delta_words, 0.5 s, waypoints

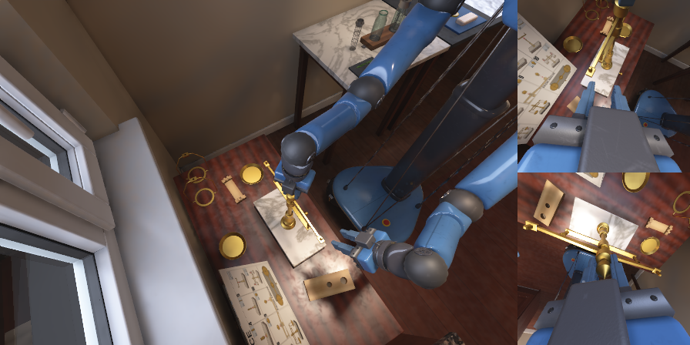R 54 695 315, -1 100 0, -89 -1 45, 26. L 185 731 180, -52 73 44, 68 4 73, 32. Base. Camera 1054, -6 88 48, 100 6 0

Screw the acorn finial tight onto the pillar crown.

R up 1 away 1 tipnear 1 cw 64 close 6 L left 36 up 27 near 19 cw 16 tipright 2 B500500500
